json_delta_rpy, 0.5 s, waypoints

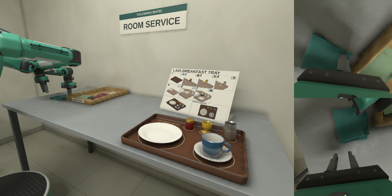R 443 102 78, 14 1 -99, 3 -100 0, 34. L 589 12 16, -1 0 -100, 43 -91 -1, 0. Base. Camera -174 -1210 335, 83 49 -25, 51 -86 0

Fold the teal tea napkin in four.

{"right": {"position": {"x": 0.1, "y": 0.2, "z": -0.1}, "grip": 0.32}, "left": {"position": {"x": 1.8, "y": -0.7, "z": 11.6}}, "base": {"forward": 0.0, "left": 0.1, "turn_left": 0.0}}
